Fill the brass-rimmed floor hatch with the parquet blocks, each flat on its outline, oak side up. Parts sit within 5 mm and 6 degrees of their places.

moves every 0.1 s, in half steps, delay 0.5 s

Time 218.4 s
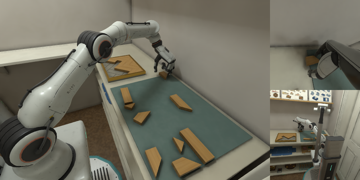C538 R547608448488599504595512471045t521520677i521612677m509562605r486557594l470556584e461536365

R501496498503466493500i500500499
R501496498503458493500t502503497i500499499
R503498499501454492500t500501499
R504496500502452490500
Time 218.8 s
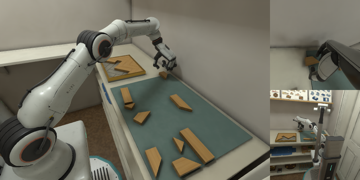C538 R547605448489599503596512476030t523530659i523600657m509562605r486557594l470556584e460535364

R502496501504452491500
R502496501503456493500
R503498499503462493500
R503506499502470494500
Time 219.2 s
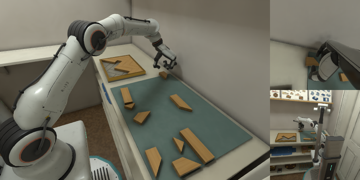C538 R548605448493600501600507506026t524533655i523600656m509562605r486557594l470556584e458525358

R501510498502480496500
R499516497
R499516497
R499512497
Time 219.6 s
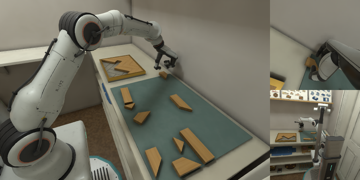C538 R549605449499600499592501539026t523534654i523600656m509562605r486557594l470556584e457520352

R500508496500500500500
hold
R499500497
hold
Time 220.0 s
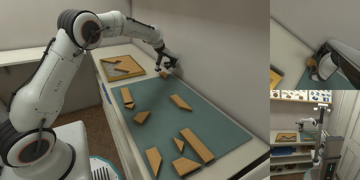C538 R549609449500600500588500547026t523534654i523600656m509562605r486557594l470556584e457520351

hold
R500504500502502501500
R502510501502504501500
R504516500502506501500
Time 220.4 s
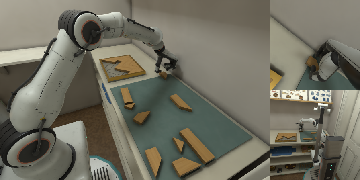C538 R549610449500600500588500547026t523534654i523600656m509562605r486557594l470556584e457520351

R504514502
R502512501501504498500
R499510497
R497506497500500500500
R499502497
